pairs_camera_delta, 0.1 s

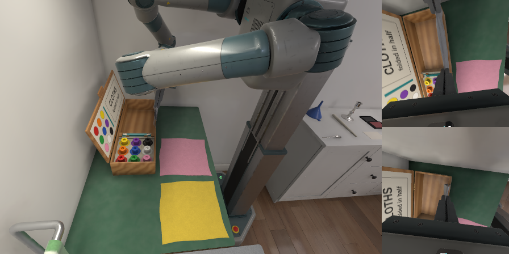R -191 -230 1075, -29 74 61, 95 14 29, 2. L -170 -113 944, -29 74 61, 95 14 29, 2. Camera 1546, 12 -75 -65

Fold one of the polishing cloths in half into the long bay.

R: position x=-37 y=+1 z=-13 rotation rx=-0.1 ry=-1.3 rz=+1.5 grip=+1 | L: position x=-37 y=+1 z=-13 rotation rx=-0.1 ry=-1.3 rz=+1.5 grip=+1
